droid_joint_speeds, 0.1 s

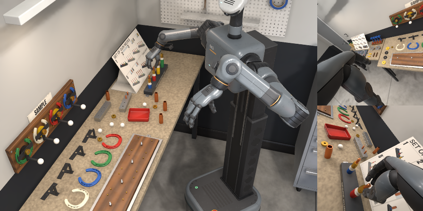R joints -53 43 40 104 90 -53 -45, 207 -626 1001, 0 1 -100, 100 5 0, 18, tips 17 29 124, 25 64 125, 6 64 124, -13 40 66. L joints 14 84 27 123 86 -97 34, 472 380 1430, 0 0 -100, -100 0 0, 96, tips 17 13 122, 29 -106 123, 6 -107 125, -18 -107 121. Torso joints 857. Base. Camera 1051 1258 2318, -33 -71 -63, -90 44 -3

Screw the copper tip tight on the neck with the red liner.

[-0.01, 0.02, 0.01, 0.00, 0.01, 0.00, 0.01, 0.90, 0.004, 0.017, 0.000, -0.005, -0.013, 0.000, 0.000, -0.015, 0.000, 0.000, 0.000, 0.000, 0.03, 0.03, -0.02, -0.02, 0.02, 0.00, 0.01, 0.00, 0.000, 0.000, 0.000, 0.000, 0.000, 0.000, 0.000, 0.000, 0.000, 0.000, 0.000, 0.000, -0.008, 0.000, 0.000, 0.00]
